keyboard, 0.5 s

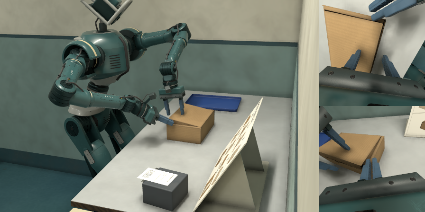R 32 608 1510, 87 49 12, 14 0 -99, 6. L 58 597 1607, 15 99 -8, -91 17 39, 60. Base. Camera 699, -1 33 94, 100 3 0

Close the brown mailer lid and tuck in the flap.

R> z2 L> a11 f11 w3 i4 j9
